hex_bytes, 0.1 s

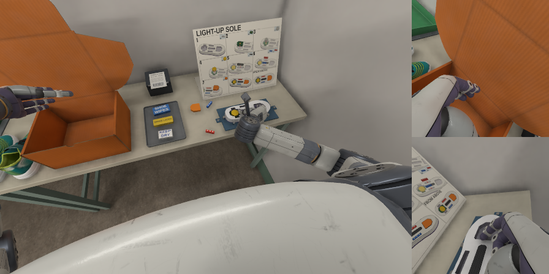R 197 519 468, -19 61 77, 96 -3 27, 44, tips 15 6 125, 15 85 125, 6 44 64, -10 42 57, -22 41 52. L -434 306 337, 45 55 71, 89 -26 -36, 96, tips 15 12 123, 21 -106 124, 4 -106 125, -13 -107 122, -28 -104 102. Base. Camera 566, 0 86 52, 100 0 0

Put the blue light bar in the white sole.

80080080080080080088780280C8008008008008007FA8137FB8048128047F981A800800800800800800000800800800800800800800800800800800800800800800800800800
